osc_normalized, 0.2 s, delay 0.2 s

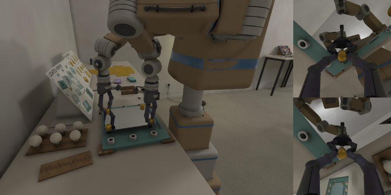R 438 -39 63, 0 -1 -100, 45 89 0, 24, tips 0 -21 146, 0 20 147. L 225 81 63, 0 0 -100, -50 -86 0, 23, tips 0 20 146, 0 -20 147. Base. Camera 309 679 425, -10 -91 -39, -99 10 1

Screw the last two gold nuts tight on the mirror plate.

[0.000, 0.000, 0.000, 0.000, 0.000, 0.000, 1.00, 0.000, 0.164, -0.067, 0.000, -0.177, -0.103, 0.000, 0.000, 0.000, 0.000, 0.000, 0.000, 0.95, 0.000, -0.145, -0.082, 0.000, 0.194, -0.136, 0.000, 0.000, 0.000]
